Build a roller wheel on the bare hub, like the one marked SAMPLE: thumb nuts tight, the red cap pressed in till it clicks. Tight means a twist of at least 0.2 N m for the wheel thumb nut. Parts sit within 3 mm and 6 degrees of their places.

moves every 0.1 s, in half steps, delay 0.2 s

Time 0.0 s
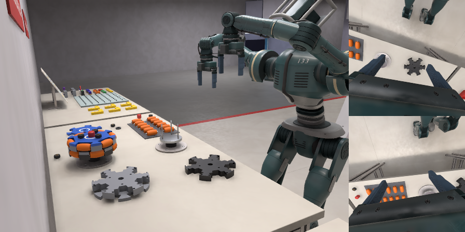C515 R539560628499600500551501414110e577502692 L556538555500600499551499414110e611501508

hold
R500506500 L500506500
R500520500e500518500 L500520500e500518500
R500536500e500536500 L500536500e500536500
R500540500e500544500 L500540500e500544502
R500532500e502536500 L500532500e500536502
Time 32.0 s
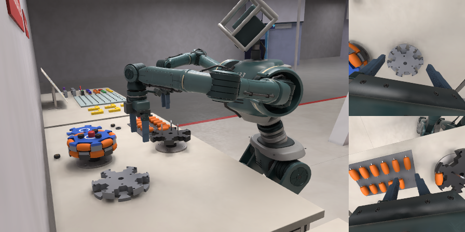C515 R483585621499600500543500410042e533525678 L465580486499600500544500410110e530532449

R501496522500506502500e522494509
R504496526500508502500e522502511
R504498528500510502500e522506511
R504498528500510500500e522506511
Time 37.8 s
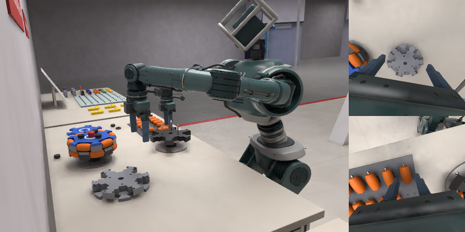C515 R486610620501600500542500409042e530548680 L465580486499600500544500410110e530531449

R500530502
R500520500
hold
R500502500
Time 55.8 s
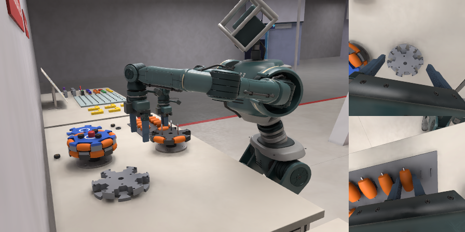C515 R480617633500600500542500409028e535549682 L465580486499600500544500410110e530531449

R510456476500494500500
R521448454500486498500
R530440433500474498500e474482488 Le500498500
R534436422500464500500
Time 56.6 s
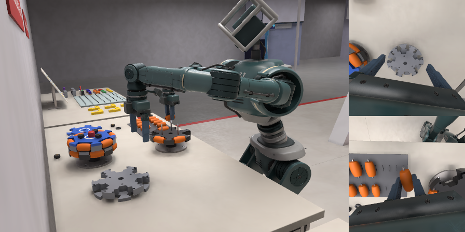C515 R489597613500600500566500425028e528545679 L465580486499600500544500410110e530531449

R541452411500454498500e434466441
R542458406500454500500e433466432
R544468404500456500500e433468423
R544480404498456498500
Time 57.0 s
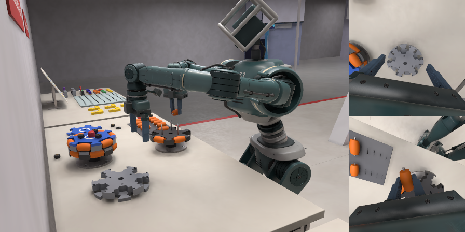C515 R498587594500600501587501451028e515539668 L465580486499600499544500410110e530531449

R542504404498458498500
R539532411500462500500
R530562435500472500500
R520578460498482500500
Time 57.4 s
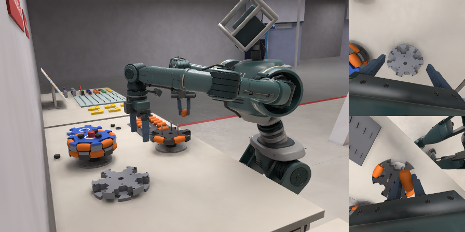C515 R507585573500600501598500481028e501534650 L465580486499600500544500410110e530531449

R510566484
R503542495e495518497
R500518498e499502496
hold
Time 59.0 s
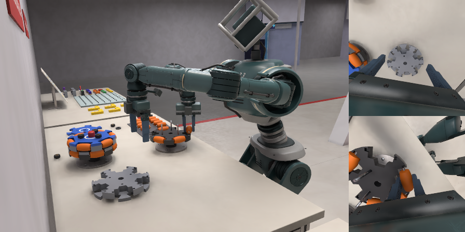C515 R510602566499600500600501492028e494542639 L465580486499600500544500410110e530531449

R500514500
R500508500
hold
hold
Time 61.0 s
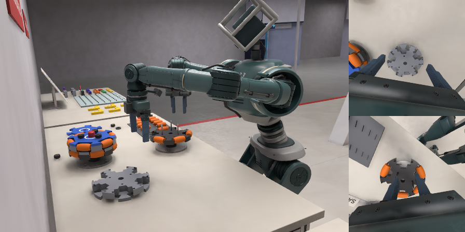C515 R498581579499600500594501466042e503533654 L465580486499600500544500410110e530531449

R430532584502540500500
R432538581500540500500
R431542580500540500500
R431546580500540502500
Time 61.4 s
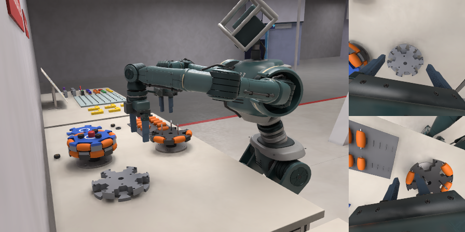C515 R483585597500600500580500440042e512539666 L465580486499600500544500410110e531531449

R433548577500538502500
R433552577500536500500e512512510
R433554575502532500500e505510505
R436552571502524502500e500512500
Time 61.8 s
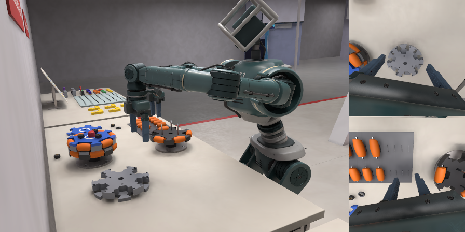C515 R469595614500600499559499419042e518544671 L465580486499600500544500410110e531531449

R443550566500514502500e495514497
R459538547
R474522526
R487510510
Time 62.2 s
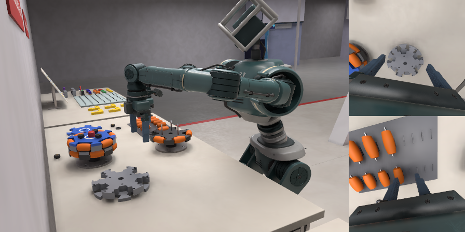C515 R456606630501600500543499410042e518546672 L465580486499600500544500410110e531531449

hold
hold
R500500500
hold
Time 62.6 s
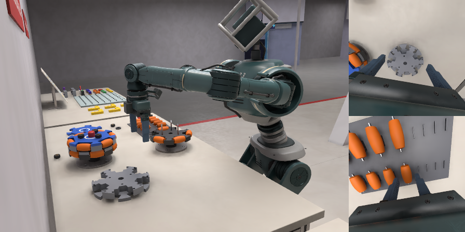C515 R452609634500600500543499410042e517547671 L465580486499600500544500410110e530531449

hold
R502516502500502500500
R504534501
R504540501500502500500
R502536502
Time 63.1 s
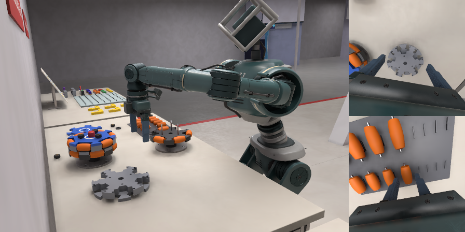C515 R452611634500600500542500409042e517548671 L465580486499600500544500410110e530531449

R500520500
R500508500
hold
R500500500500500500460
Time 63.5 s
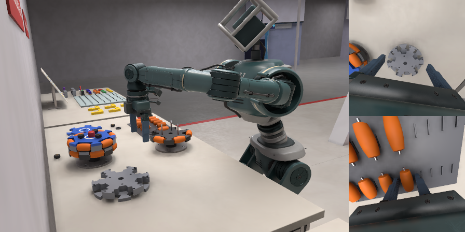C515 R453617634500600500542500409042e517550671 L465580486499600500544500410110e530531449

R500500500500500500460
R500500500500500500460
hold
R500498500500500500460
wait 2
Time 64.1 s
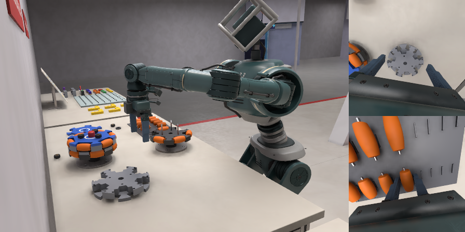C515 R453617634500600500542500409031e517550671 L465580486499600500544500410110e530531449

R500500500
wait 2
R502484498
R502466490500498500500
R508448462500486500500
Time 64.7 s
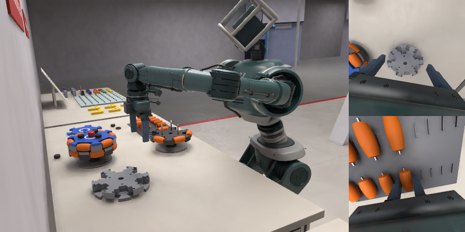C515 R453617634500600500542500409028e517550671 L465580486499600500544500410110e530531449

R514444433500470500500
R519446412500456502500e476478477
R523456401500448500500e469478470
R524462397500444500500e464482463
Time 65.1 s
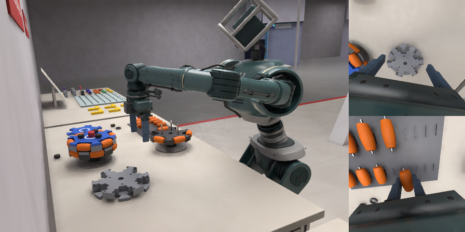C515 R455606624500600500555500416028e516547670 L465580486499600500544500410110e530531449

R524468395500442500500e458486454
R524472395500442500500e457484448
R524476393500442500500
R526482393500444500500
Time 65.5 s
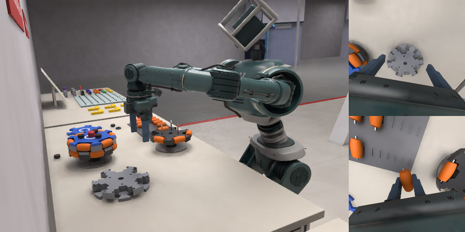C515 R460599602499600500584501446028e508543662 L465580486499600499544500410110e530531449

R526488393500448500500
R522500397500458500500
R520512408498472500500
R513520439498486500500
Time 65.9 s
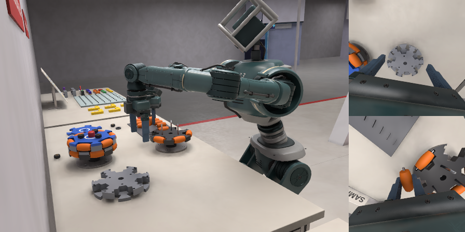C515 R465595580499600501599501483028e499541649 L465580486499600500544500410110e530531449

R508522472
R503514493
hold
hold
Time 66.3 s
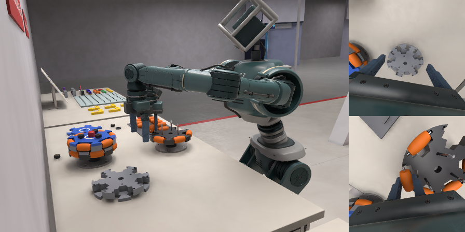C515 R468599569499600500600501492028e494543639 L465580486499600500544500410110e530531449

R500500500
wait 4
R500510500e500496500
R500520500502500500500
R500524502
R500524502
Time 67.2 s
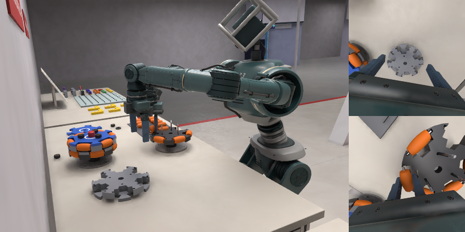C515 R468600569499600500600501492028e494543639 L465580486499600500544500410110e530531449

R500522502
R502516500
R500510500
hold
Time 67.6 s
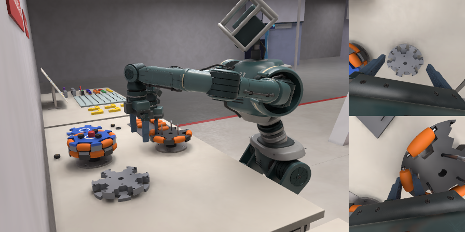C515 R468605569499600501600501492028e494545639 L465580486499600500544500410110e530531449

hold
R500500500500500500514
R500500500500500500509
hold
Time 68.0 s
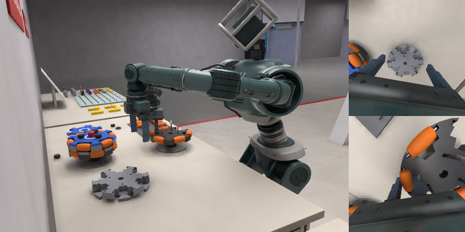C515 R468606569499600501600501492028e494546639 L465580486499600500544500410110e530531449

hold
R500492500
R500476500
R500460510500502500500
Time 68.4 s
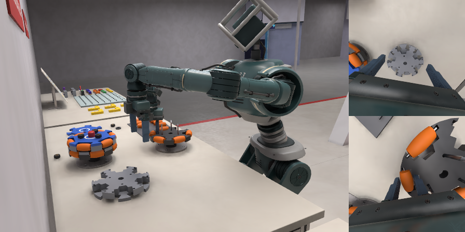C515 R468606569499600501600501492037e494546639 L465580486499600500544500410110e530531449

R503452530500506500500
R505460558500518500505
R508476588500532500500
R510490606500544500500e550494585
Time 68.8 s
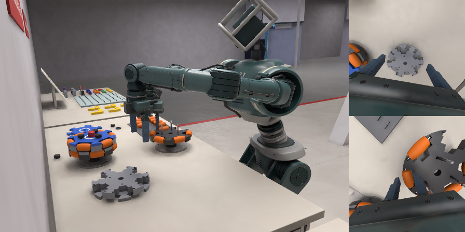C515 R468598573499600501599501489037e495543641 L465580486499600500544500410110e530531449

R511500612500550498500e558498586
R511508610500552498500e564506583
R511512610500552500500e566512575
R511514610502552500500e569510568
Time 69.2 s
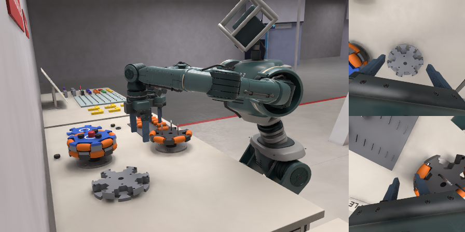C515 R470596595500600500590500457042e505542658 L465580486499600500544500410110e530531449

R511518610502554498500e570510560
R509520610500552500500
R509524610500550500500
R510528606500542500500
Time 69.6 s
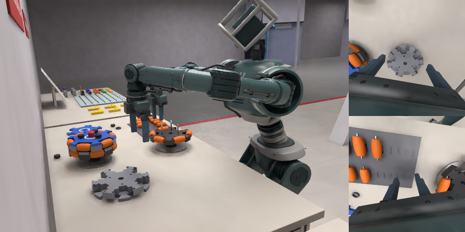C515 R473600619500600500567500426042e520544673 L465580486499600500544500410110e531531449

R509534598500530500500
R506532578502518500500
R503528546
R501518522
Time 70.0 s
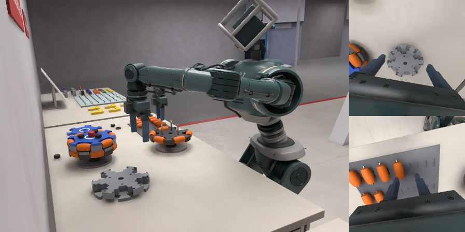C515 R475606640500600500544500410042e535547682 L465580486499600500544500410110e531531449

R501508508500500500500
hold
R500500498
hold
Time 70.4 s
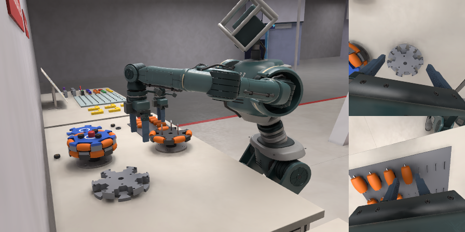C515 R475609645500600500543500410042e539548684 L465580486499600500544500410110e530531449

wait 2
R498518498
R498534498500502500500
R500540500
R500534500
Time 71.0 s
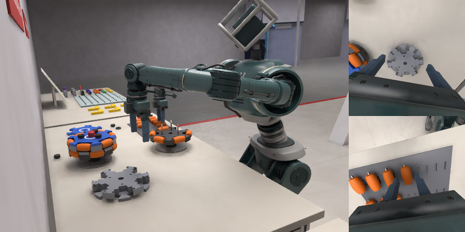C515 R475612644500600500543500410042e539548684 L465580486499600500544500410110e530531449

R500520500
hold
hold
R500500500500500500460
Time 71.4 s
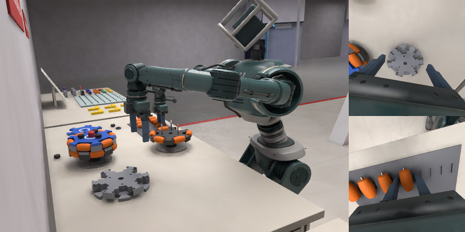C515 R475618644500600500542500409042e538549683 L465580486499600500544500410110e530531449

R500500500500500500460
R500500500500500500463
hold
hold
hold
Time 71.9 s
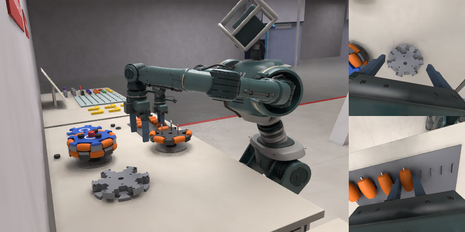C515 R475618644500600500542500409028e538549683 L465580486499600500544500410110e530531449

R500484500
R503466493500502500500
R515450467500514500500
R527444439500530500500
R534446418500542500500
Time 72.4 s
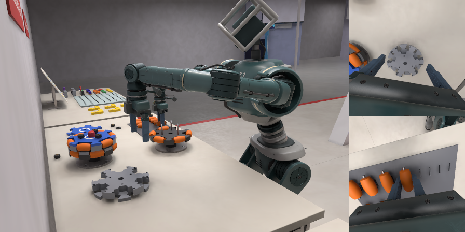C515 R475614644500600500541500409028e538548684 L465580486499600500544500410110e530531449

R538454409500550498500e468486487 Le500502500
R542462404500554498500
R544468404500558498500
R543474402500558498500
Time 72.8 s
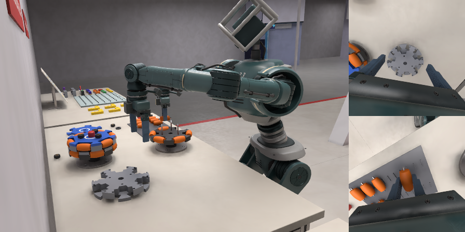C515 R482603628499600500514500401028e534547682 L465580486499600500544500410110e530531449

R543476402500558498500
R543482400500556500500e434478454
R545488402500552500500
R542502406500542500500
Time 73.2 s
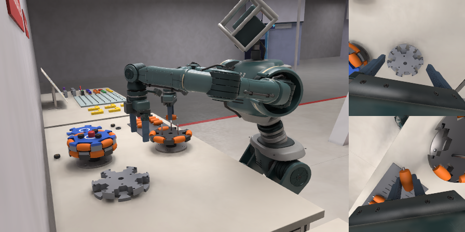C515 R491597607500600501473501404028e523544675 L465580486499600500544500410110e530531449

R538514417498528498500
R524520446498514498500
R512520474
R503514493500502500500
